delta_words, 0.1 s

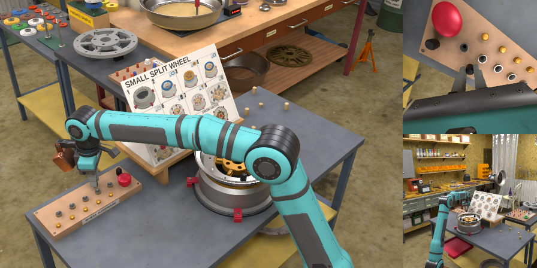R -325 964 1023, 0 100 0, -1 0 -100, 18. Base. Camera 986, 1 60 80, 100 -2 0

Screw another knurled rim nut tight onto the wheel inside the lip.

R up 18 near 1 ccw 1 close 7 B500500500
